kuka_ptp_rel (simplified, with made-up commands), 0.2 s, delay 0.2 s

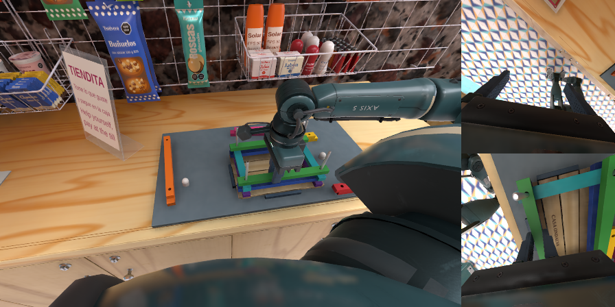R joints 71 85 -78 138 -97 86 -13, 295 -311 80, 1 0 -100, 91 -41 1, 19. L joints -18 127 28 86 125 -96 13, 420 419 337, 0 0 -100, 0 -100 0, 110. Torso joints 398. Base. Head -34 46. Camera 96 -45 475, 58 -39 -71, -56 -83 0

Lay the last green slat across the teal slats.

R: PTP_REL {A1 0.09, A2 -0.33, A3 0.04, A4 -0.06, A5 0.02, A6 0.42, A7 0.25}
R: GRIP(33.8)
